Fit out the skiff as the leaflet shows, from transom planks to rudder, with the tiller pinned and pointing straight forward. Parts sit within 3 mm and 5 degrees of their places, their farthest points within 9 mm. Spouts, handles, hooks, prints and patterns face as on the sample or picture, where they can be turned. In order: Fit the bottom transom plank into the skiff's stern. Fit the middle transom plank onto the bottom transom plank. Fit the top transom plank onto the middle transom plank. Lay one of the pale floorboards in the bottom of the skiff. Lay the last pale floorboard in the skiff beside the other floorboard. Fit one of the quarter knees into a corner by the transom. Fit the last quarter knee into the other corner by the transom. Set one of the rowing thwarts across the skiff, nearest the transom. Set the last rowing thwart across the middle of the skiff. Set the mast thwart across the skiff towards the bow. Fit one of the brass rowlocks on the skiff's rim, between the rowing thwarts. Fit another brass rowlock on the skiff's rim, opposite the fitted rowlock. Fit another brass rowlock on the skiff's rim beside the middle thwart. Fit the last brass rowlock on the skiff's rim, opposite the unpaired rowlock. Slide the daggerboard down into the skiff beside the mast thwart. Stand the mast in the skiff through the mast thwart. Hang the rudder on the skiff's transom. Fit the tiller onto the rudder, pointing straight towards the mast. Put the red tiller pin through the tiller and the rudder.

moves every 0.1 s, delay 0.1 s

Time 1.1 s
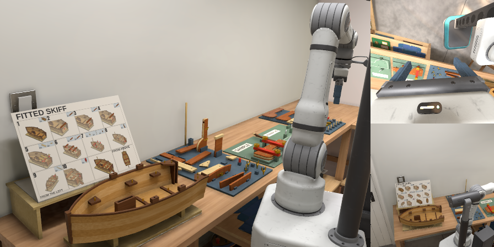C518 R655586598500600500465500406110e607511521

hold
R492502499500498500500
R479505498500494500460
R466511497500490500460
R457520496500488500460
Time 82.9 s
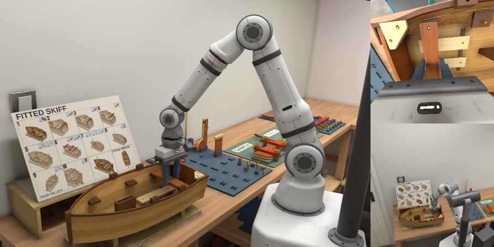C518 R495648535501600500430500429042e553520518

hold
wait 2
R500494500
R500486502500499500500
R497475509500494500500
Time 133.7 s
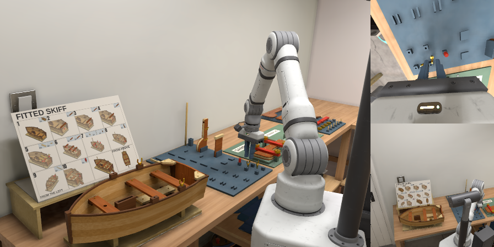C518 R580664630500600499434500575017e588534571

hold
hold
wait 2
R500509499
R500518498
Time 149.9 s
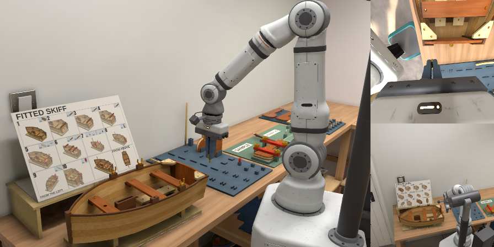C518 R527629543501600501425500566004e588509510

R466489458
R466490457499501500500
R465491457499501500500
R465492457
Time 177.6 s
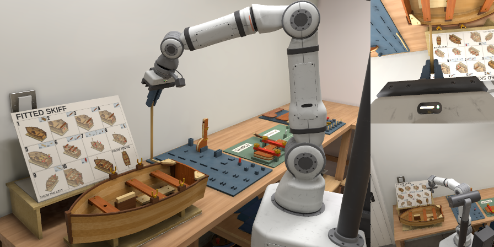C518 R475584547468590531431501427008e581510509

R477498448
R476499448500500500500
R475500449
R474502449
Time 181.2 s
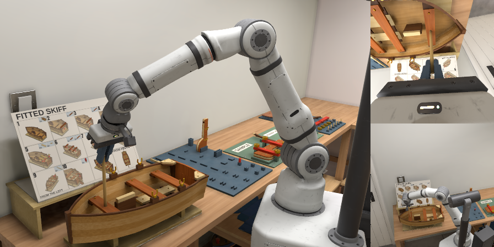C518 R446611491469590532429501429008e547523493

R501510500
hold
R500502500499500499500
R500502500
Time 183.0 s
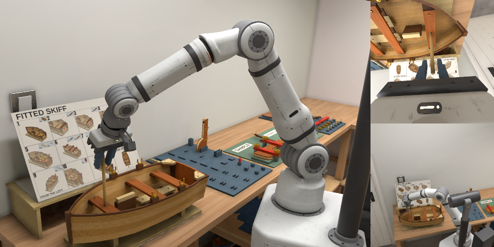C518 R446614491469590532429501429025e546524493

hold
hold
hold
R500493499
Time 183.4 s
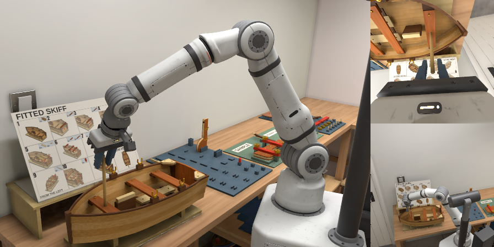C518 R446614491469590532429501429025e546524493

R501485499
R501476500
R502471503499499499500
R507471516499496499500
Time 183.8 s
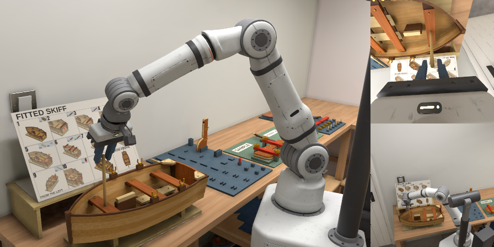C518 R446608491469590532429501429025e548522493

R513475532499491498500
R519483543498488498500
R522491547498488498500
R523497549498488497500
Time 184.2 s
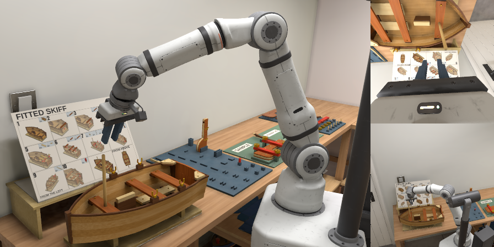C518 R451598502468591526438501422025e557517500

R523500549499488497500
R522502549499488497500
R522503548499488497500
R523504549499488497500
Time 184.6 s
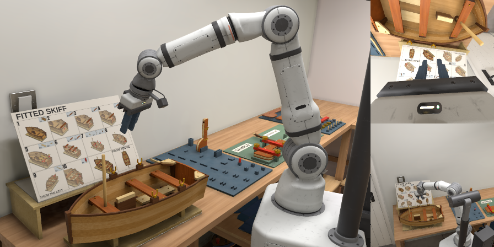C518 R461598523468593517453501412025e567513507

R523505549499488497500
R523505549500488496500
R523505549500488496500
R523506549500488496500
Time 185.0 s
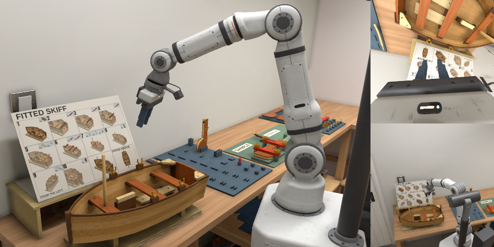C518 R470600544470595510470500405025e571512513

R523507549500488497500
R523507548500487496500
R523507548500487496500
R523508549500488496500
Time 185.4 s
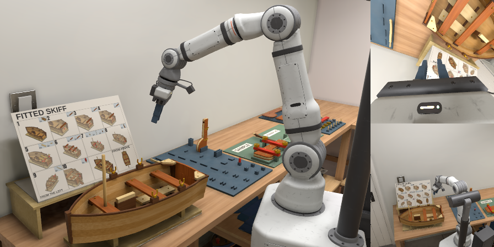C518 R480603565474596504488500401025e571513520

R524508549500488497500
R524508549501488497500
R523508549501488496500
R523509549501488496500
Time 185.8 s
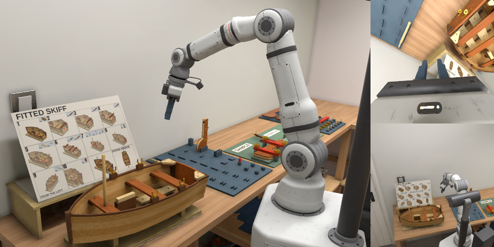C518 R490606586478597499506500400025e569516530

R523509549501488496500
R523509548501488497500
R523509549501488497500
R523510549502487497500
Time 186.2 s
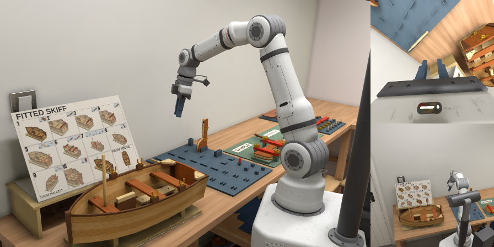C518 R500610607483599496524500403025e566521543

R523510549502487496500
R523510549502488496500
R523511549502488497500
R523512549502488497500
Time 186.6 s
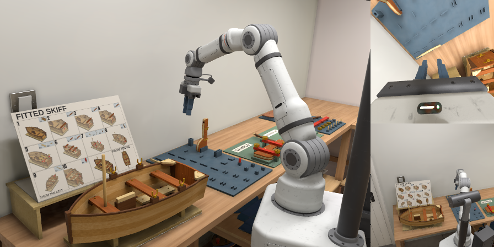C518 R510614629489599495542500409025e564529557

R523511549502488497500
R523512549502488497500
R523512549503488498500
R522513549503488498500
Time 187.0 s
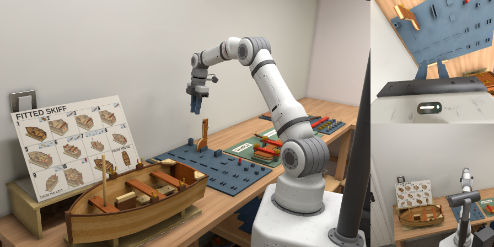C518 R520619650494600495558500418025e564541571

R522514549503488497500
R521516547503488497500
R519516542502489498500
R514514529502492499500
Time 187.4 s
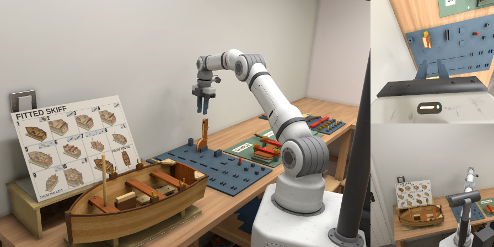C518 R529625671499600498572500430025e564558586

R507513517502496499500
R502508507
R500506502
R500503500500500500500
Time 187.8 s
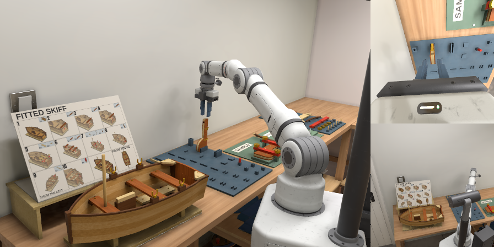C518 R533630679500600500577500436025e565570592

hold
hold
hold
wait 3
R500508499
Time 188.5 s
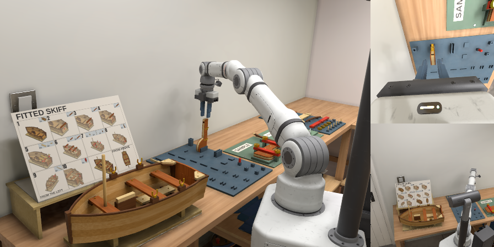C518 R533631679500600500577500436025e565570592

R501517498
R501518498
R500514499
R500509500
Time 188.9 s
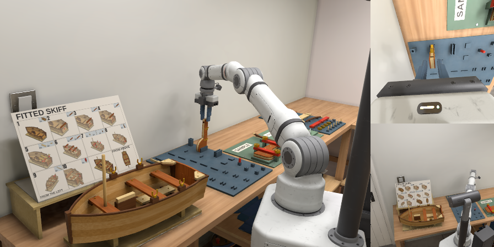C518 R533637679500600500577500436025e565569592

R500506500
hold
hold
R500500500500500500475
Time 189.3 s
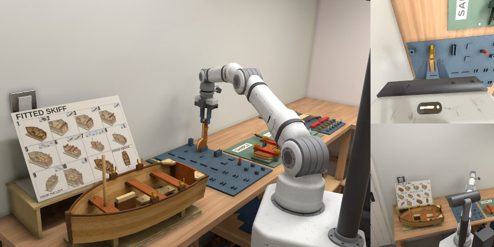C518 R533640679500600500577500436025e565570592

hold
hold
hold
hold
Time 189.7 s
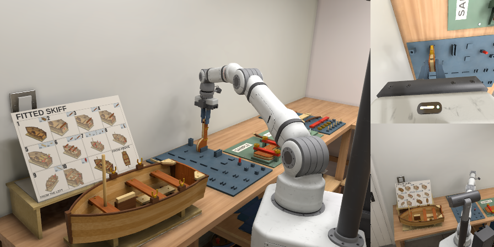C518 R533640679500600500577500436014e565570592

hold
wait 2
R500493500
R500485500
R500477500
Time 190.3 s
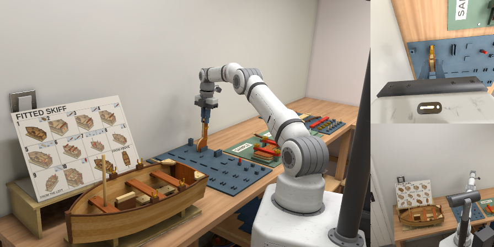C518 R533638679500600500577500436013e565570592

R500474498500501500500
R500479492500507500500
R499485484500514500500
R499491478500519500500
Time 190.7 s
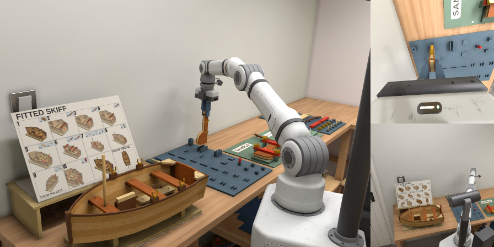C518 R533629677500600500572500431013e565566590

R499494475500520500500
R499496474500519500500
R498497474500519500500
R498498474500520500500
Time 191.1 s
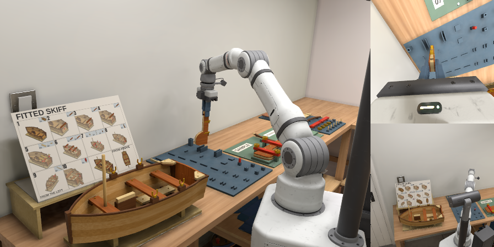C518 R532627666500600501549501413013e566552582

R498498474499520500500
R498498474499519500500
R498499475500519500500
R498499474500519500500
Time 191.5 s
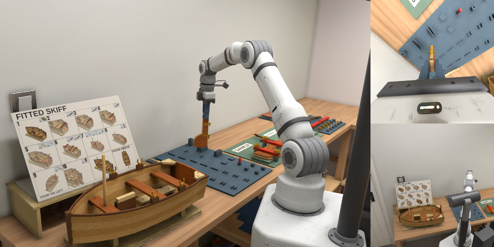C518 R531626655500600500522500402013e567543574

R498499474499519500500
R498499474499520500500
R498499475500520500500
R498499474500519500500
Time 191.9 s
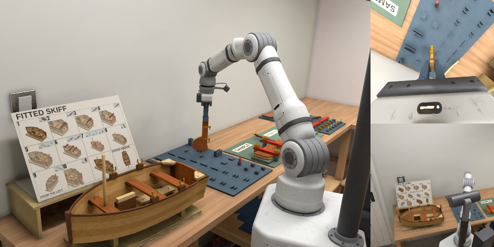C518 R530626644501600500493500400013e568535567

R498500474500519500500
R498500474499519500500
R498500475500519500500
R498500474500520500500
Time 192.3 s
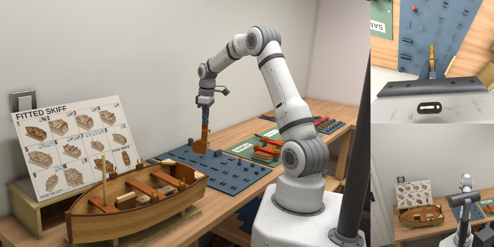C518 R529626633501600500465500406013e568530559

R498500474500520500500
R498500474499519500500
R498500475499519500500
R498500475500519500500
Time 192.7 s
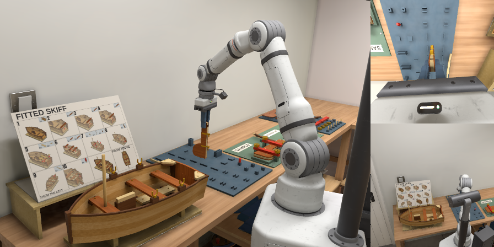C518 R528627622501600500439501421013e569525552

R497500474500519500500
R497501474500520500500
R498501475499520500500
R498500475500519501500
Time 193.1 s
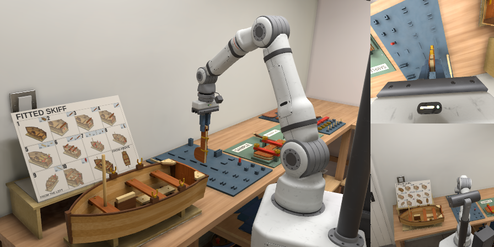C518 R527627611501600500419501442013e571521546

R497501474500519501500
R497501474500519500500
R497501475499520500500
R497501475499520500500
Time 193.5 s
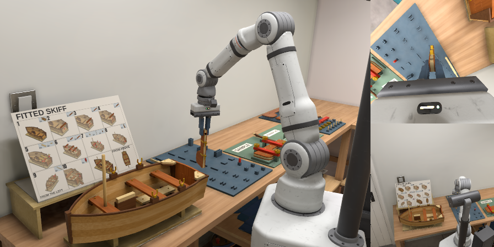C518 R526628600501600500406501467013e572518539

R498501474500519500500
R497500474500519500500
R497501474500520500500
R497501475500520500500
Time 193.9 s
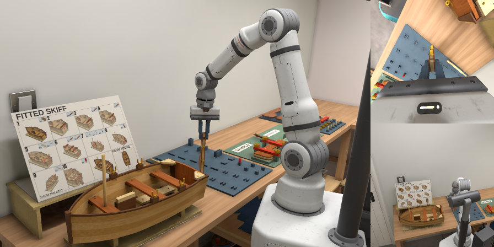C518 R525628589501600500400501496013e574516533

R497501475499519500500
R496501475499519500500
R496502475500519500500
R496502475500520500500
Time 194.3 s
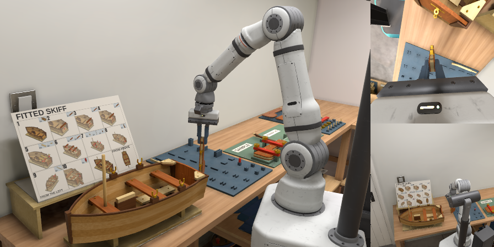C518 R523629578501600499403501525013e575514527

R496501475500520501500
R496501475500519501500
R495501475500519500500
R494502476499519500500
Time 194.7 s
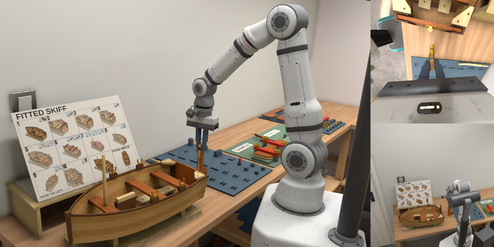C518 R522630568500600500414500551013e577512522

R493502478499518500500
R494501483500513500500
R494501488500508500500
R495501493
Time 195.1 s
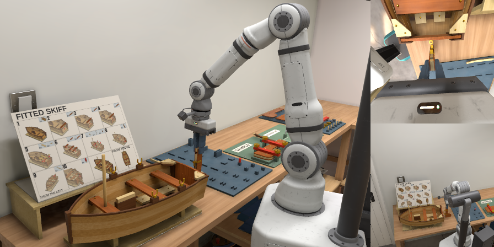C518 R519631559500600500428500569013e577512519

R496501496
R498500498
hold
hold
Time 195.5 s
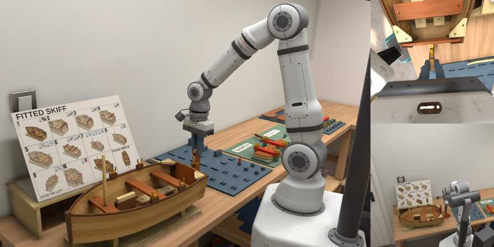C518 R517631557500600499429501571013e576512519

R500500500
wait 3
R500500499
R498502498
R497503498
R497504498
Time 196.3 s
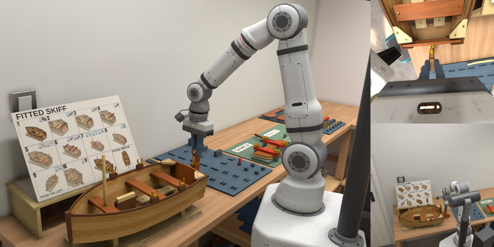C518 R517632557500600499429501571013e576512519

R498505498
R500500500
R499500500
hold
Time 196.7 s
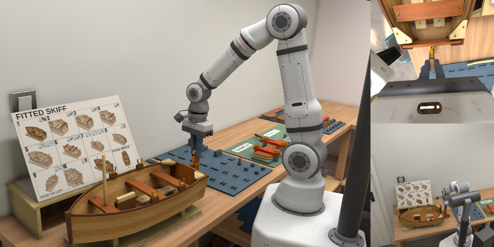C518 R517632557500600500429501571013e575512519

R500500499
hold
hold
hold
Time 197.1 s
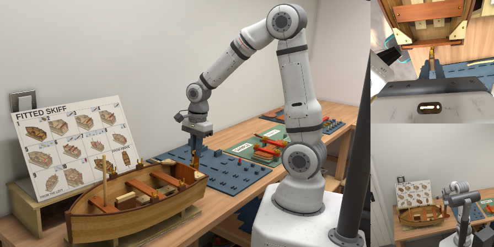C518 R516632557500600500429500571013e575512519

R499499499
R499498499
hold
hold
